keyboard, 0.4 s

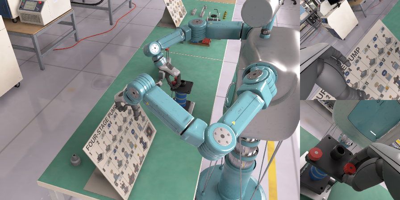R 119 797 1141, 4 100 -1, 91 -4 -42, 0, tips 15 43 121, 23 60 124, 6 55 123. L -81 675 782, 9 99 11, 79 0 -61, 44, tips 15 -6 124, 15 -87 125, 6 -44 74. Base. Camera 1783, 0 62 79, 100 0 0

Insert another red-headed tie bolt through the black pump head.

R> a1 s2 i4 l3 thumb 0 1 0 index 0 -1 0 middle 0 -1 -1 L> x1
